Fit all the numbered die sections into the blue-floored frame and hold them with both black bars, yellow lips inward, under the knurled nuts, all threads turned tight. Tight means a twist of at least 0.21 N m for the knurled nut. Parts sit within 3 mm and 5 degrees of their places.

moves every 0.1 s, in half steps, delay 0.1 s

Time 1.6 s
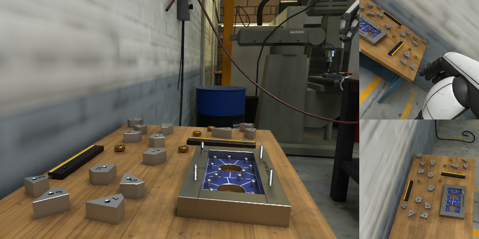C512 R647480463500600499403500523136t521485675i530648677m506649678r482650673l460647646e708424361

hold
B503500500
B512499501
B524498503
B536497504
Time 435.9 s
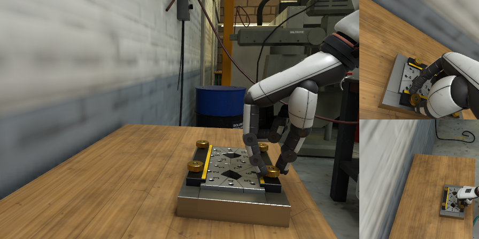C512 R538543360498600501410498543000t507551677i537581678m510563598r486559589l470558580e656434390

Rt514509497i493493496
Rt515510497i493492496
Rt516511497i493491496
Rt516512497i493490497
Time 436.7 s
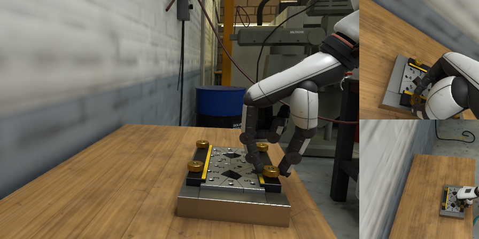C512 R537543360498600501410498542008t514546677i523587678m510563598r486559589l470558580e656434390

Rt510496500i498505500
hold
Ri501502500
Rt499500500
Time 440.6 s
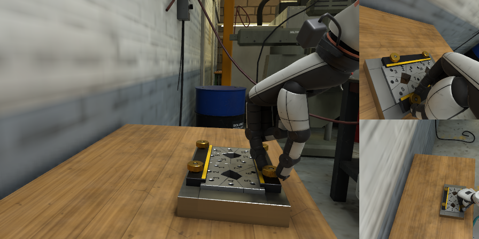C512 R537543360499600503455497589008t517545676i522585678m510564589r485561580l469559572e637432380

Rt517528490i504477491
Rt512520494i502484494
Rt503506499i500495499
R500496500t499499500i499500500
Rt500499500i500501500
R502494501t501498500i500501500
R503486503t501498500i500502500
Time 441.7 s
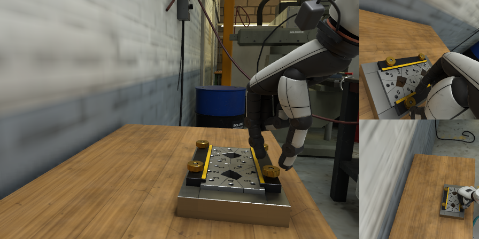C512 R538537362499600503457497590021t518537677i522594678m510563592r486560581l469558574e640432382

R517426599500514500500t502492500m499500509
R521434613502516499500m499501507r500500503l501500502
R522446616502518499500m500500504r500500503l501500502
R520468617504518499500m500500502r500500503l501500502
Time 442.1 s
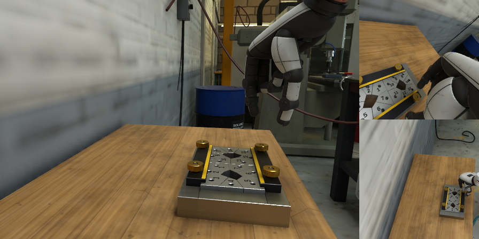C512 R541521382499600501466498594039t521525677i522608678m509562603r486558588l469556579e654434387

R520484617504518499500r500500503l500500502
R519494615504518499500r500500503l500500503
R520498611506516498500
R518502603506516500500r500499502l501500502
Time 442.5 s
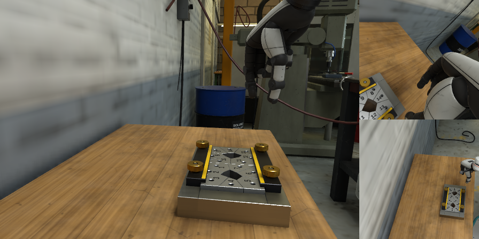C512 R546517408500600500479500598039t521524677i522608678m509562605r486558592l469556583e661435382

R516502589504514501500
R511500563504510499500
R507500540504506499500
R503502518
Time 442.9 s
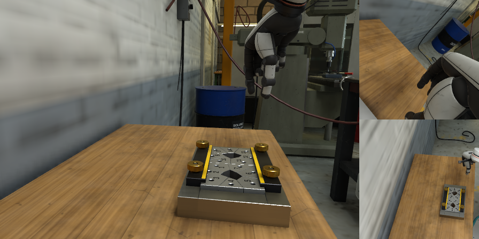C512 R549517426500600501488499599039t521524677i522608678m509562605r486557594l470556584e660435378

R501502504504502501500
R500500500
hold
R498500499500498500500t500504500i499496500
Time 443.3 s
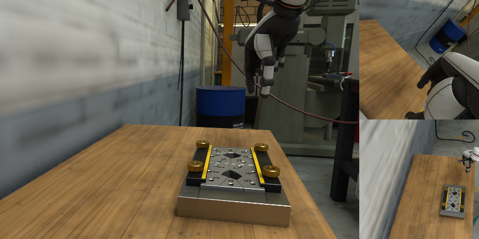C512 R549517429500600502490498599039t521524677i522608678m509562605r486557594l470556584e659435377

R493504489500492500500t500510500i499490500
R483508476500482500500t500504500i500496500
R468514453500468500500t501513498i501487498m500500497r500501497l500500498
R455518434500454500500t500503500i500495499m500500501r500501500l500499500
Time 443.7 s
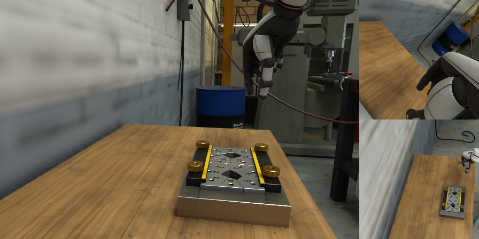C512 R547518426500600503483497598029t521531677i521602679m509562605r486557594l470556584e660435378

R445522420500442500500t500503500m500500501r500500501l500500501
R438526409501434502500t500500501i500498500r500500501l500500501
R435526406499432502500t501512498i501487498m500501497r500500497l501501497
R435526406497432503500t500502500i500498500m500501500r500500499l501500500
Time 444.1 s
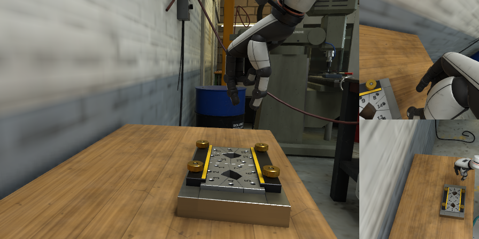C512 R535523409500600504444497583022t521536676i522597678m509561605r486557594l469556585e660435381

R435526406497432503500t501509498i501492498m500500498r500500498l501500498
R437524407497434503500t500494501i499507501m500500502r500500502l500499502
R435524406495434505500i499506501m500500502
R436524410495434505500l500500502
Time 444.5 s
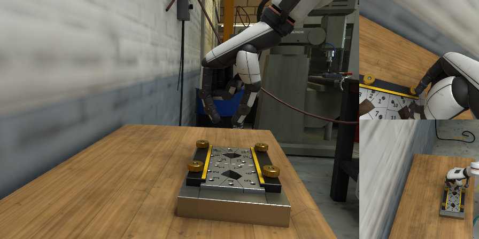C512 R521529388500600504411498545011t522543675i523589676m509562603r486557592l470556583e653433382

R443520420495442505500
R450516431495450504500
R466510451495464504500
R478506471495478505500
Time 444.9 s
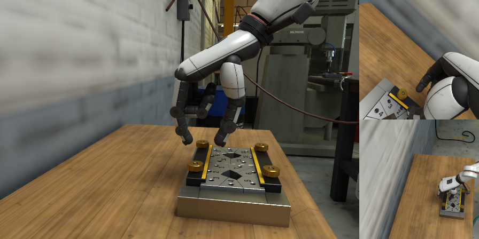C512 R508534370498600502400498502021t522537676i522596678m509562606r486557594l470555585e640432381

R491502488
R498498499497498503500
hold
R502498501498500501500
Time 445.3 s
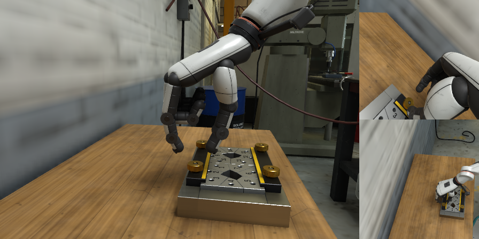C512 R505535366496600501400496492021t522537676i522596678m509562606r486557594l470555585e636432381

hold
hold
R500506500
R500518500
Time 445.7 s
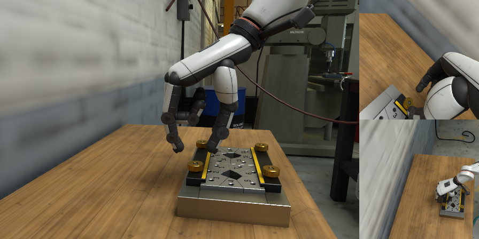C512 R505535366496600500400496492021t522537676i522596678m509562606r486557594l470555585e637432381

R502526499498500499500
R502528501
R502526501
R502518501
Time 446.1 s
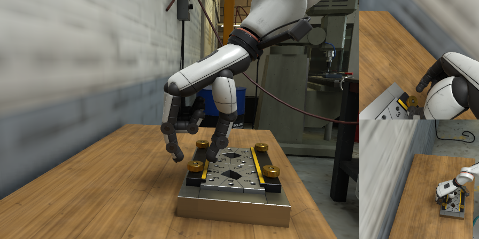C512 R505541366497600499400497492021t522537676i522596678m509562606r486557594l470555585e634432381

R502508499
hold
hold
R501498502
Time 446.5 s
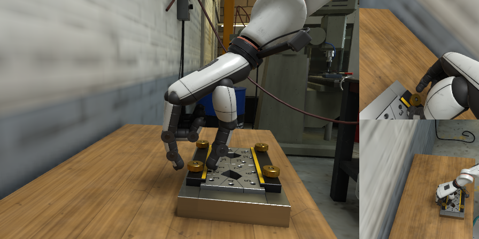C512 R505543366497600499400497492021t522537676i522596678m509562606r486557594l470555585e633432381

Rt500503500i500499500
Rt500505500i500496500
hold
Rt500504500i500496500
Rt500503500i500496500
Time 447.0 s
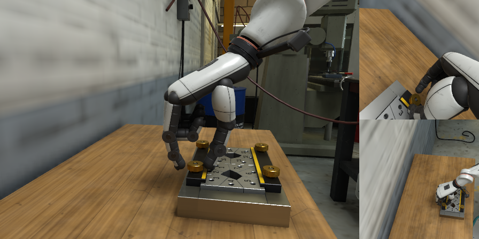C512 R505543366497600499400497492015t522541676i522593678m509562606r486557594l470555585e633432381

Rt500499500i500496500
Ri500496500
Ri500496500
Ri500496500
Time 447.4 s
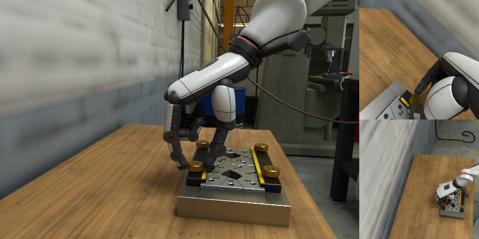C512 R505543366497600499400497492014t522540676i522588678m509562606r486557594l470555585e633432381

Rt500501500i500499500
R502500501t500510498i501491497m500500498r500500498l500500498
Rt501516496i502486495m500499495r500500496l501500496
R502500501500502500500t501511497i502489496r500500496l501501496
R502500501500512500500t501511498i502489497m500500495r500500496l501501496
R502498501500522500500i501489497m500500495r500500496l501501496
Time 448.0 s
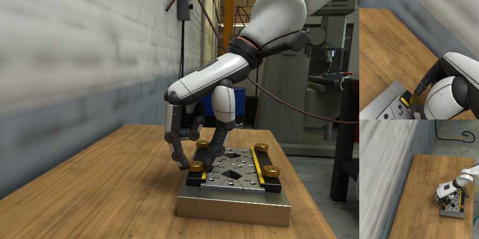C512 R505543366497600499400497493010t522543676i523586677m509561602r486557590l470556581e633432381

R502498501500526500500t501512497i501487496r500500496
R502500501500528500500t503515496i502484495m500500496r500501496l500501497
R502500501500528500500t504517495i502482494m500500496r500501496l500501497
R502498501500528500500t505519494i503480493m500500496r500501496l500501497
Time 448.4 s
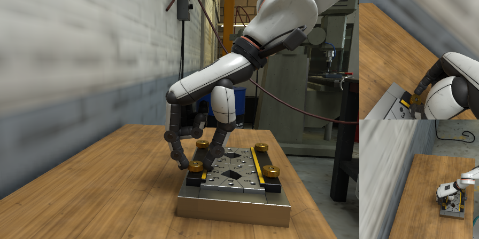C512 R505543365497600499401497511010t519543676i523587678m509562596r486557586l470557577e633432380

R501498504502526499500t506522493i503477492m500500496r499501496l500501497
R501498504502522499500t507524493i504475491m500501496
R503498503500520500500t507525492i503474490r499502498l500501498
R503498503500520500500t508525492m500502498
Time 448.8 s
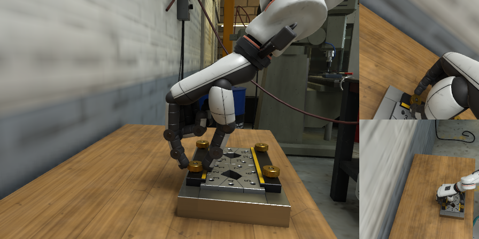C512 R505543365497600500405497530009t518544676i523586678m509562591r486558581l469559573e632432380

R502498501500522500500i504475491r500502499
R502498499500522500500t508522493i504479492r500502499
R502498499502520499500t508518495i503483494
R502498499502520499500t509521494i503480493
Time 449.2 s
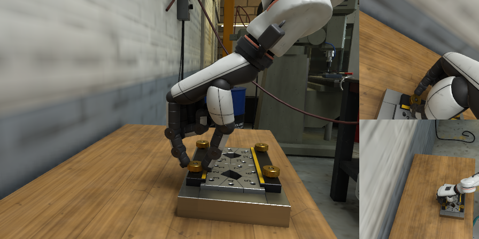C512 R505543366496600501410496544009t518544676i523585677m509564589r486561580l469559572e630433379

R502498499500520500500t510524493i503478492
R502500501499522498500t510525492i503476491
R502500501499522498500t511525492
R502500501500520500500
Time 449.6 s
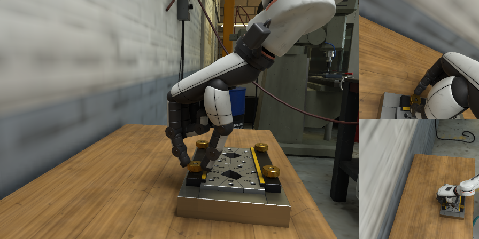C512 R505543366497600502418496557009t517545676i524585677m509564589r486561579l469559572e627433377

R502500501500516500500t513525492i503477492
R502500501499512498500
R502500501499508498500
R502500499500508500500
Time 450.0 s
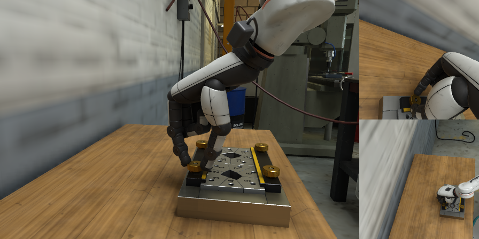C512 R505543366497600502425497566008t516545676i524585678m509564589r486561579l469559572e624433376

R502500499500508500500t515525492
R502500501500508500500
R502502501500508500500
R502502501500510500500
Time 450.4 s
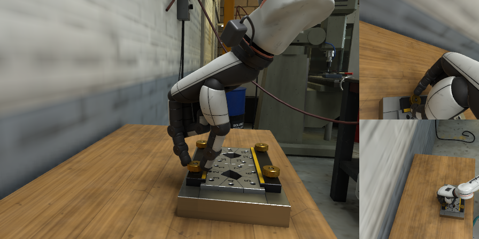C512 R505543366497600502428496570008t517545676i524585678m509564589r486561579l469559572e623434376

R502502501500510500500t516525491
R502502501499508498500
R502502501499508498500t517525491
R501498502500500500500
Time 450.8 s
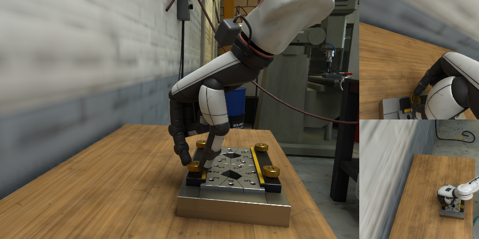C512 R505543366497600502432497573008t517546675i524585678m509564589r486561579l469559572e622434375

hold
Rt517523493i501479492
Rt498512497i501486495
Rt498513496i502484494m500500501r500500501l501500501
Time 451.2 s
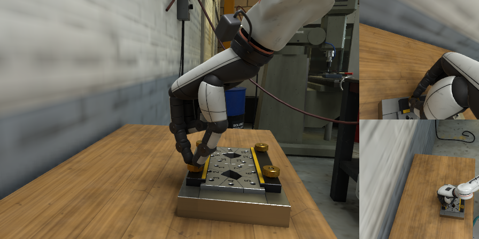C512 R505542366497600502432496573000t526553673i524579676m509564589r486561579l469559572e622434375

R501500502500500500500t498514496
Rt499515495i503482493
hold
Rt499517494i504481492r500500499
R501498502
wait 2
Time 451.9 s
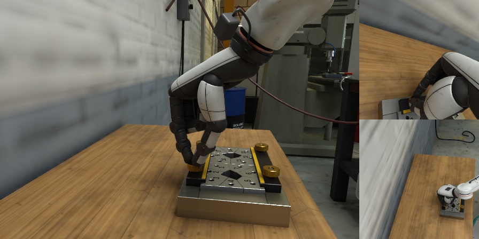C512 R505541366497600502432497573000t526553674i524579677m510564590r486561580l469559573e623434375

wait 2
Rt498514495i502484493r499500500
Rt497502499i500497498m500497505r499500504l501498505
Rt496488502i498512501m499498511r500496507l502496507
Rt496484503i497517502m499499513r500497512l501498506
R502500501t496482502i497517502l500499503
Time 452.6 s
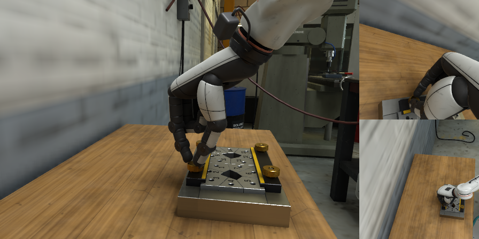C512 R505541366497600502432497573003t523548675i523584677m509561598r486558586l470556578e622434375

Rt498490501i498508501m500499504r500500506l500499502
Rt499498500m500500502r500500502l500500502
Rt500501500l501500502
Rl501500503
hold
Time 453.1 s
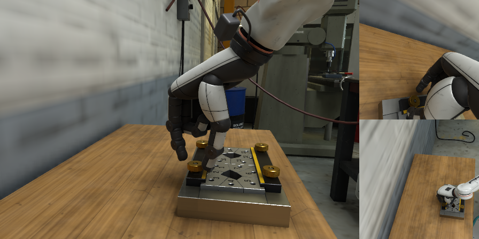C512 R505541366497600502432496573022t521536677i521597678m509562605r486557594l470555583e623434375

Rl500500502
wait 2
R502504501500486500500
R502508501500470500500
R505506503500454500500
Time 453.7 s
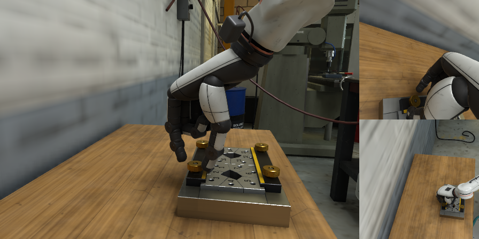C512 R505542365497600502426496568022t521536677i521597678m509562605r486557594l469555584e623434376

R505500503500442500500
R505500503500442500500i500499500
R503500503498448501500
R502500501498454501500
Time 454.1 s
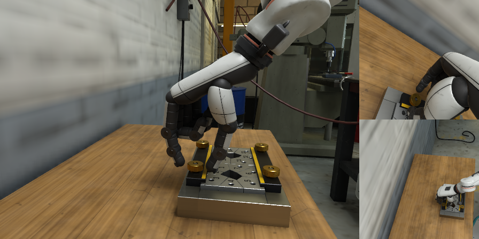C512 R506543366498600502406498533022t521536677i521597678m509562605r486557594l469555584e630432379

R502498501499462502500
R503500503499468502500
R501502504498470501500
R501504502498474501500
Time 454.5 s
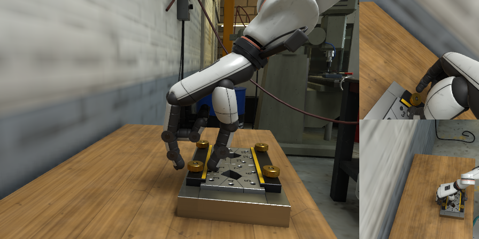C512 R506544366497600501400497505022t521536677i521596678m509562605r486557594l469555584e633432380

R501506502499480502500
R502506501
R501504502500498500500m499500500
hold
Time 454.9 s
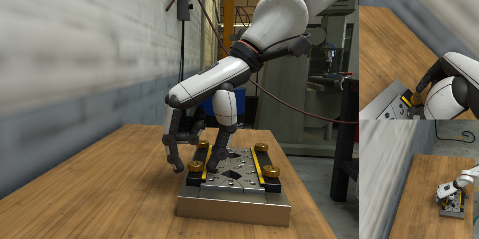C512 R505545366497600500400497493022t521536677i521596678m509562605r486557594l469555584e632432380

Ri501500500
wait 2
R502496501t501501500
R502492499
R500492500
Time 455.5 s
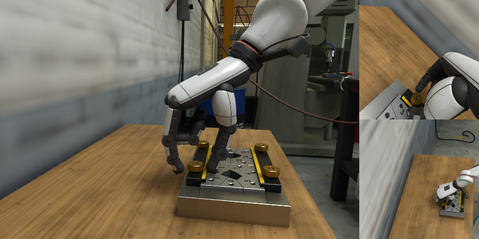C512 R505545366497600500400497493021t521536677i523596678m508562605r486557594l469555584e632432380

R500494500
R501496502
hold
hold
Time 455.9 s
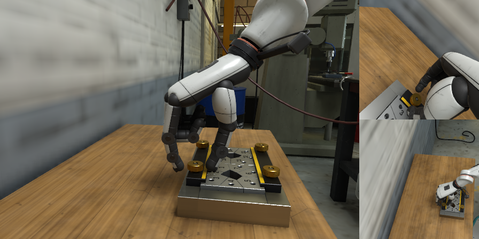C512 R505544366497600500400497493021t522537677i523596678m508562605r486557594l469555584e632432381

hold
Rt500505500i500494500
hold
Ri500494500
Rt499504500i500493500
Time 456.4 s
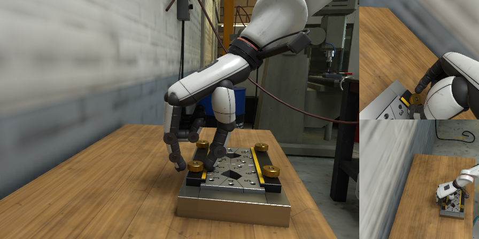C512 R505544366497600500400497493014t522541677i523591679m508562605r486557594l469555584e632432381

Rt499499500i500494500
Rt500499500i501493500
Rt501506499i501493498
Rt501517496i502484494m500500496r500500496l501501497
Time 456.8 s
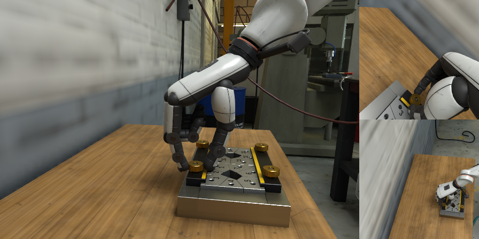C512 R505544366497600500400497493012t521541677i523587679m508562605r486557594l469555584e632432380

Rt502526492i503475490l501501496
Rt502528491i504473489m500500495r500500496
R502498501500506500500i504472489m501500496r500500496l501501496
R502498501498516501500t503527491m501500496r500500496
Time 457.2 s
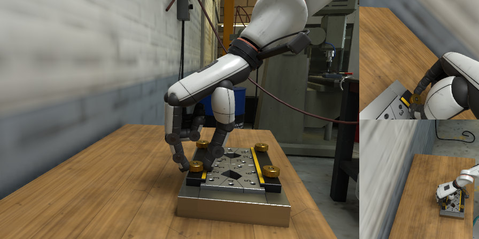C512 R505544366497600500400497493009t521544676i524585678m508562601r486557590l470556581e632432380

R502498499498524501500m501500496r500501496l501501497
R502498499500528500500t504527491m500500496r500501496l500501497
R502498501502528499500t506527491m500500496r500501496l500501497
R502498501502528499500i502473489m500500496r500501496l500501497
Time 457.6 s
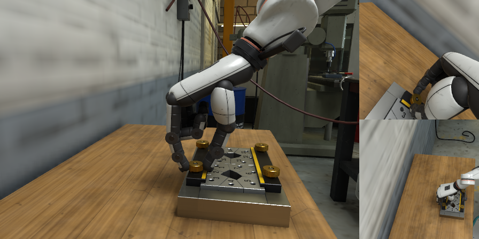C512 R505544366497600500401497512008t518544676i525585678m509562595r486558584l470558576e633432380

R501498502500526500500m500500496r500501496l500501497
R501498504500524500500t509524493i501476491m500501496
R502498506502522499500t511527492i502473490r499502498
R504498505502522499500m500502498
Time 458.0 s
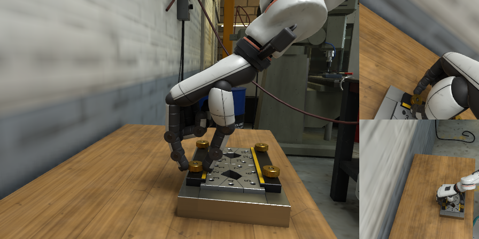C512 R505544365497600500405497530009t518544676i524585678m509563590r486559580l469559573e631432380

R504498507500518500500t508527491i503474490r499502499
R506498507500512500500
R506498507501510498500
R504498505501508498500
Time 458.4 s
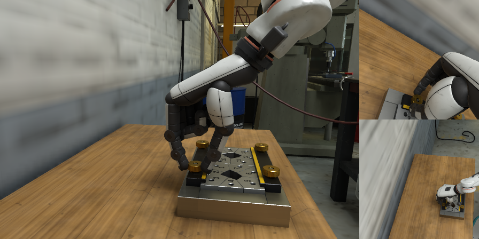C512 R505544365496600501408496540009t519545676i524585678m509564588r485561580l469559572e630433379

R504498507500508500500
R506498507500510500500
R506498507500510500500t510527491
R505498505501508498500
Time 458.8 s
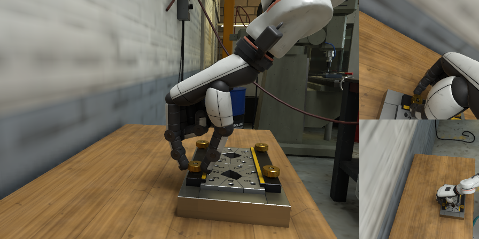C512 R505544365496600501411496545009t518544676i524585678m509564588r485561580l469559572e629433379

R505498505501508498500
R504498505500508500500
R503498503500508500500
R503498503500508500500
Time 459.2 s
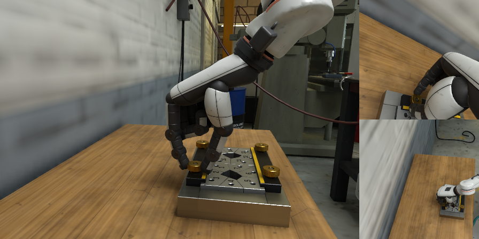C512 R505544366497600502413496550009t520544676i524585678m509564588r485561580l469559572e628433378

R503498503500510500500
R503498503499516498500
R502498501499518498500
R502498501500514500500t511527491i503475490
